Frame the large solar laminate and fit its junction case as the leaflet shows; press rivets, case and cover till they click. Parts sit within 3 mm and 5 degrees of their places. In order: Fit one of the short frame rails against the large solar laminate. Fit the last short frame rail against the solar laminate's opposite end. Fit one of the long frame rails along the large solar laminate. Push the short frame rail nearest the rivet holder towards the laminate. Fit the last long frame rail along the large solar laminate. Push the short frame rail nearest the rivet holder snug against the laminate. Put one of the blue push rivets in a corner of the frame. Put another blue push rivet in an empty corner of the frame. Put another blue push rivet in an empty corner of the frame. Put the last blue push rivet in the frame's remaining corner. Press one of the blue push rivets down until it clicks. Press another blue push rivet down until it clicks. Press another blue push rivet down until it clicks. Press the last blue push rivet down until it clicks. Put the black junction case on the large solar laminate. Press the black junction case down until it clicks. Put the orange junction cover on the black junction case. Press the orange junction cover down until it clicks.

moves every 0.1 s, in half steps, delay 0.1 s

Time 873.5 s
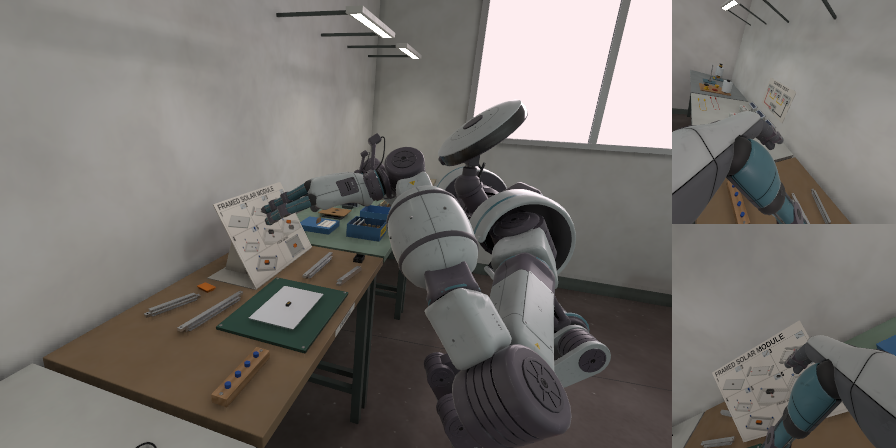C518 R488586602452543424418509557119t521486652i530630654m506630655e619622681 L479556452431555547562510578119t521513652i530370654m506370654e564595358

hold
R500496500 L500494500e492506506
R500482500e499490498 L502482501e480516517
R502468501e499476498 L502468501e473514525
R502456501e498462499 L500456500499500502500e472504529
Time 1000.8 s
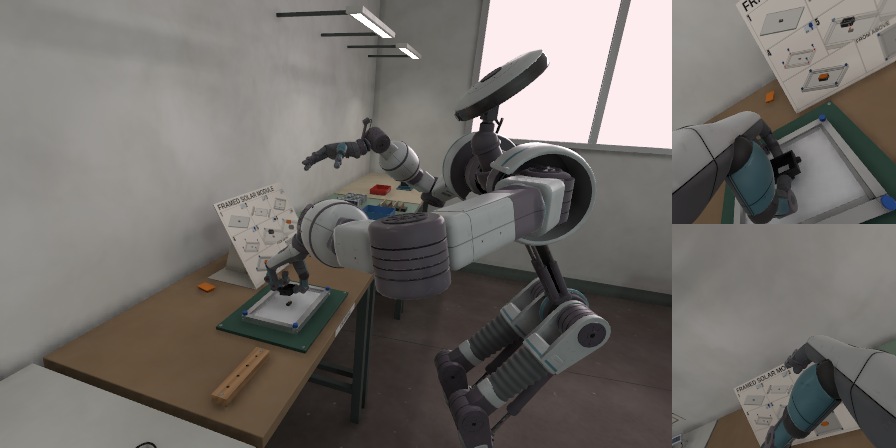C518 R488556602451543424418509557119t521486652i530630654m506630655e618594681 L469633498512599498596488473015t525467633i526418635m509444579e530554385

hold
L500502500
hold
hold
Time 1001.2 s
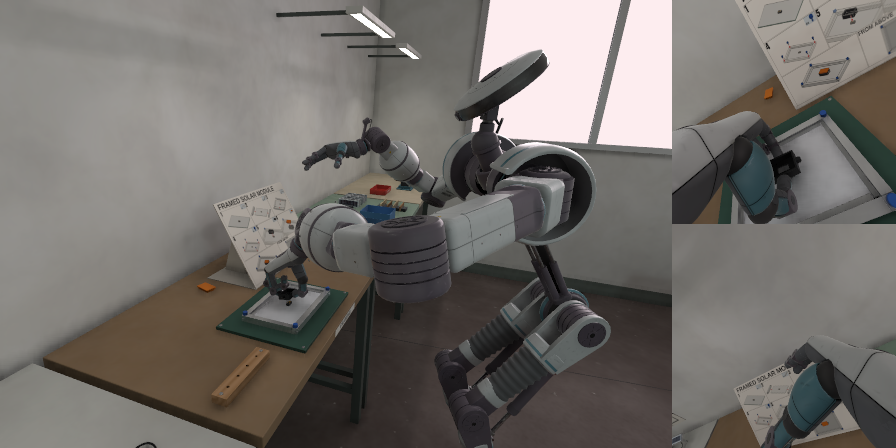C518 R488556602451543424418509557119t521486652i530630654m506630655e618594681 L469636497512599498596488473015t525467633i526418635m509444579e530555385

L502510501501502502500
L506520500503502505500
L504522499503502503500
L502518499
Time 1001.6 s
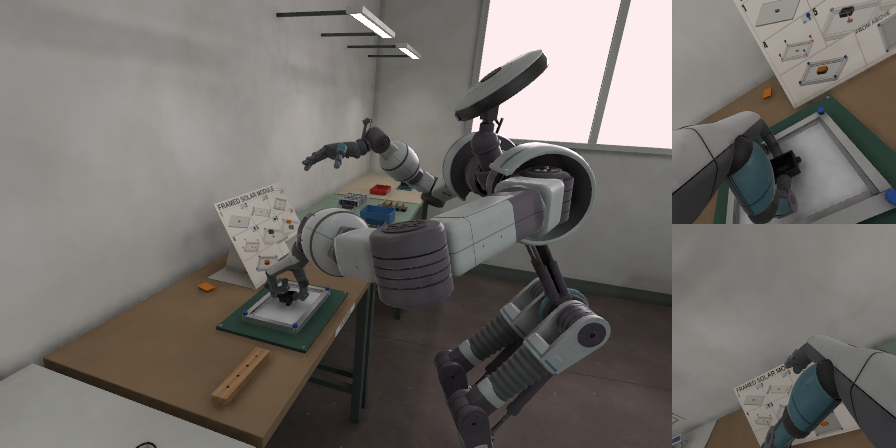C518 R488556602451543424418509557119t521486652i530630654m506630655e618594681 L469638497510599499596490472015t525467633i526418635m509444579e531557384

L501510498
L503504497
L503502497501500502500
L504502495
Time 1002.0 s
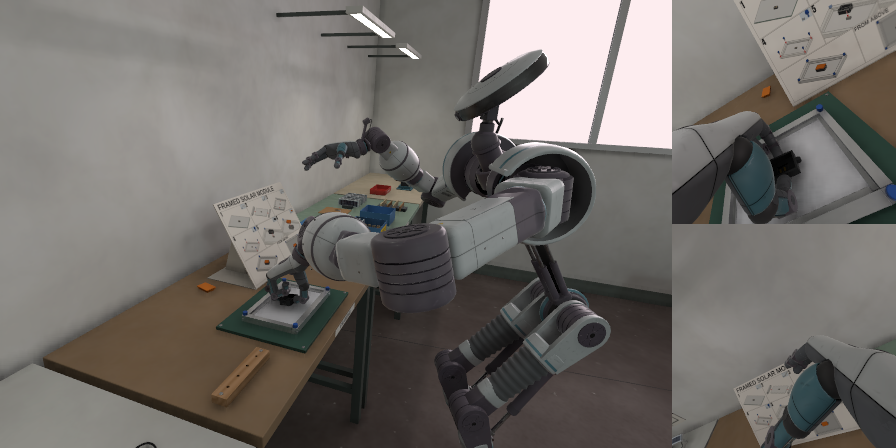C518 R488556602451543424418509557119t521486652i530630654m506630655e618594681 L470640497509600499595491472015t525467633i526418635m509444579e532558384

L504502495505500504500
L503502497506500506500
L501502496508500509500
L501502498508500509500
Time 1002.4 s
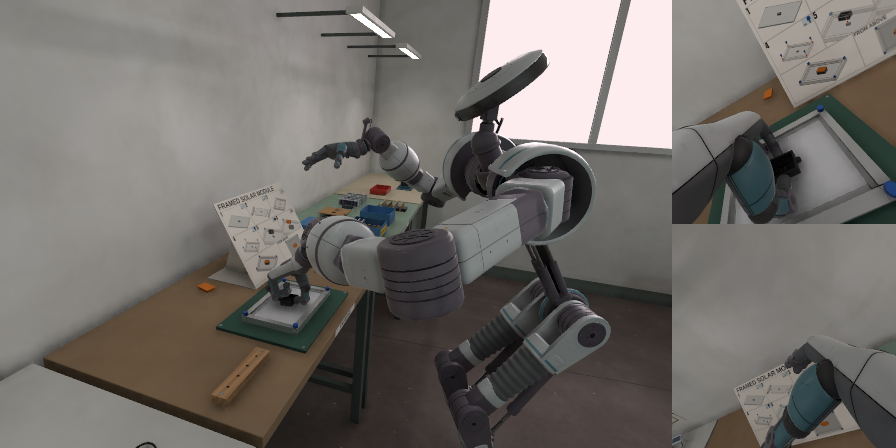C518 R488556602451543424418509557119t521486652i530630654m506630655e618594681 L470640497505600503596496471015t525467633i526418635m509444579e534560381

L501502498508500507500e517508484
L501502498508500507500
L500504500506500506500
L499506502505500504500
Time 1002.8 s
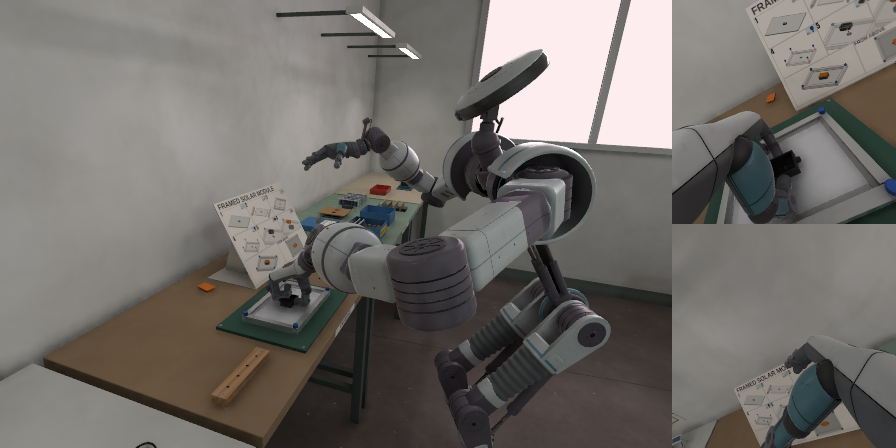C518 R488556602451543424418509557119t521486652i530630654m506630655e618594681 L470640496500600509596503471015t525467633i526418635m509444579e538562378

hold
L500502500
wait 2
Lt500496499i501506498
Lt500501500i500501500
Li500499500
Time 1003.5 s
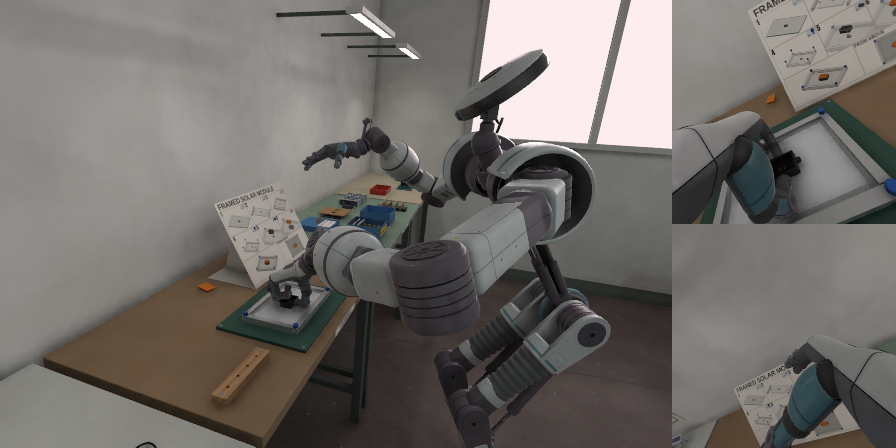C518 R488556602451543424418509557119t521486652i530630654m506630655e618594681 L470641497499599511596504471015t524467633i526418635m509444579e539563377

hold
Lt500501500i500499500
Lt500502500
Lt500506500i499495500m500500501
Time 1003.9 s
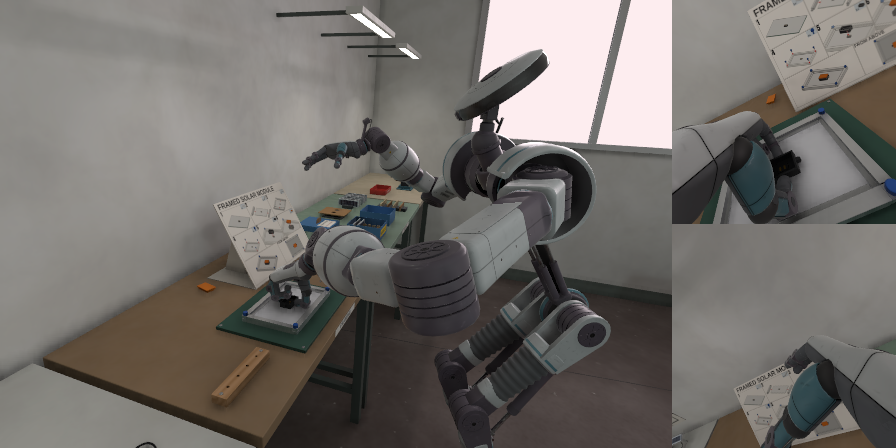C518 R488556602451543424418509557119t521486652i530630654m506630655e618594681 L470641497499599511596504471018t524468633i525416636m509444579e539563377

Lt500507500i499493499m500501506
Lt500503500i499495499m500500507
Lm500500507
L500494500i500501500m500500507
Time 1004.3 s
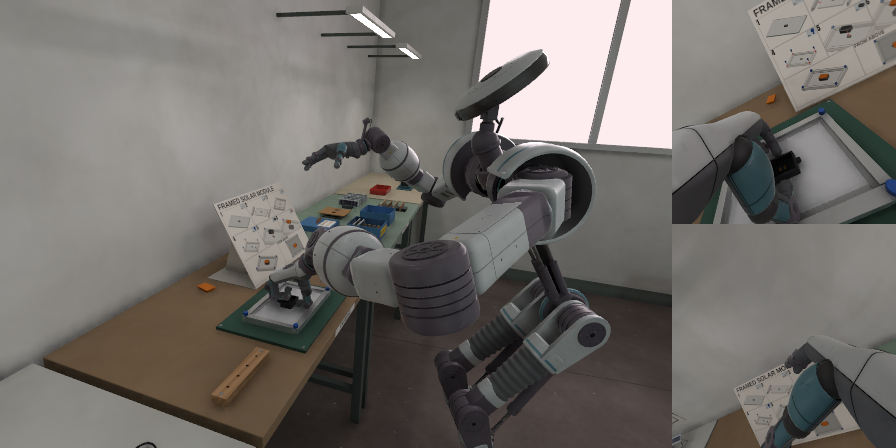C518 R488556602451543424418509557119t521486652i530630654m506630655e618594681 L470641497499599511596504471027t524474633i525410635m509445585e539563377

L500486500m500501506
L500480500496500501500
L499482502487498500500m500500502e482480511
L499484504485498500500e475478520
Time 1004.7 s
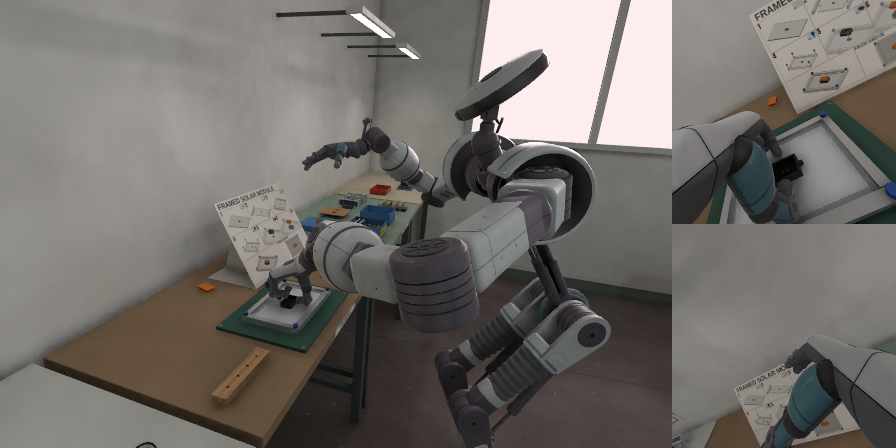C518 R488556602451543424418509557119t521486652i530630654m506630655e618594681 L470638496499600508596504471025t524473633i525411635m509446592e539562377

L497486503485498500500e478482518
L498490501488498498500e483488514
L500496500e492494506
Le498496501
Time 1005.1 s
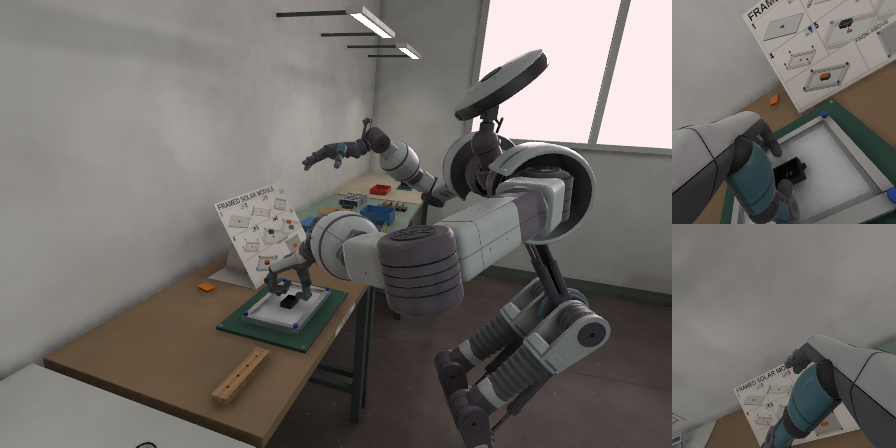C518 R488556602451543424418509557119t521486652i530630654m506630655e618594681 L469635497499600500596501473025t524473633i525411635m509445592e534558381

hold
hold
Lt500497500i500503500
Lt500493500i501507500
Lt500490500i501509500
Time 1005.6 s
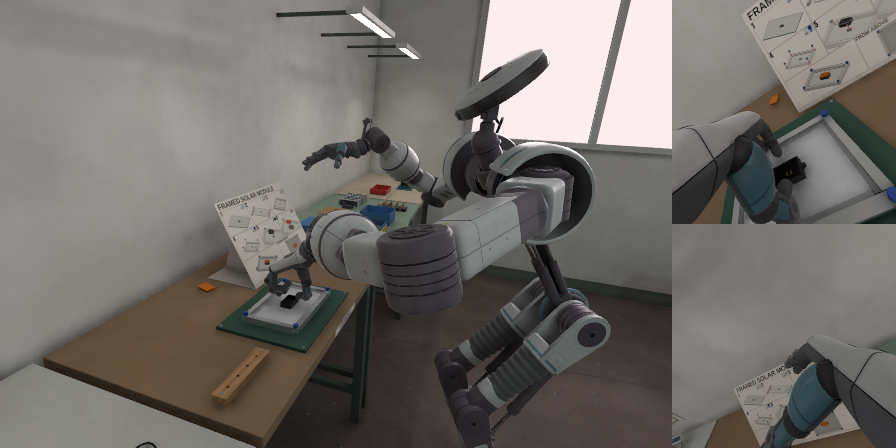C518 R488556602451543424418509557119t521486652i530630654m506630655e618594681 L470635496499600499596500473024t524473633i525411635m509445592e534558382

Lt500498500i500501500
Lt500499499i500502499m500500499
Lt500503500i500502500m500500501
Lt500499500i501504500
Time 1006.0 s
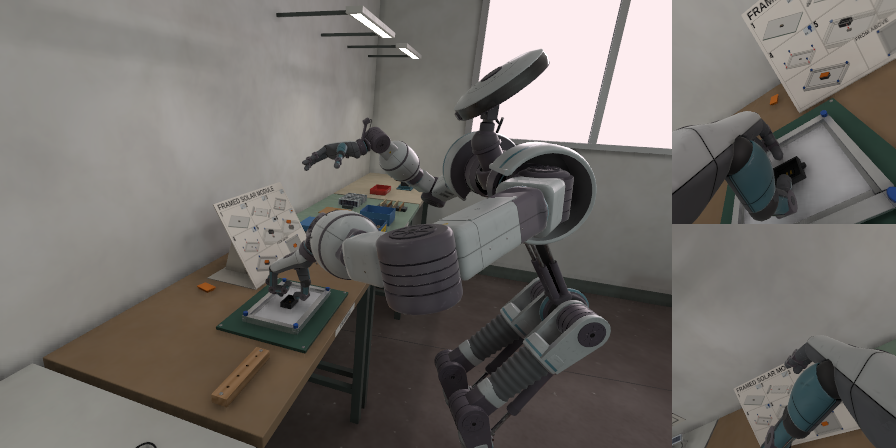C518 R488556602451543424418509557119t521486652i530630654m506630655e618594681 L470635496499600499596500473015t524467633i526417635m509445592e534558382

Lt500497501i500504501m500500501
Lt500496500
Lt500496500
Lt500499500
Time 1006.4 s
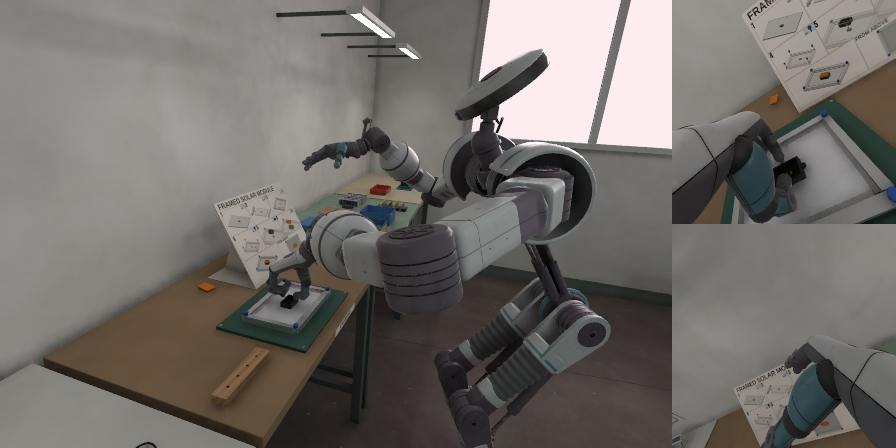C518 R488556602451543424418509557119t521486652i530630654m506630655e618594681 L470635497499600499596500473011t524465633i526422635m509445593e534558382

Lt500498499i501504498m500500498
Lt500501500i500500499m499500500
Lt500501500i500500499
L500506500t500499500i500498501m500500501
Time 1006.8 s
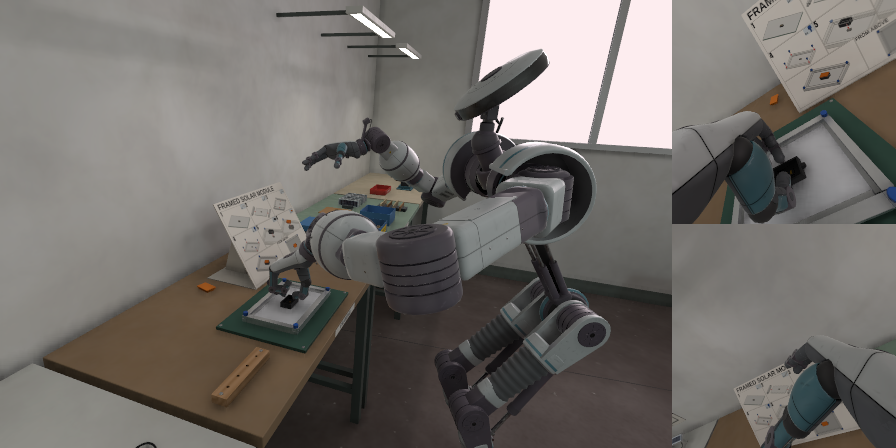C518 R488556602451543424418509557119t521486652i530630654m506630655e618594681 L470635496499600499596500473007t524462633i527424635m509445592e534558382

L502514501t500498500i500499501
L502522501
L500526500
L502532499
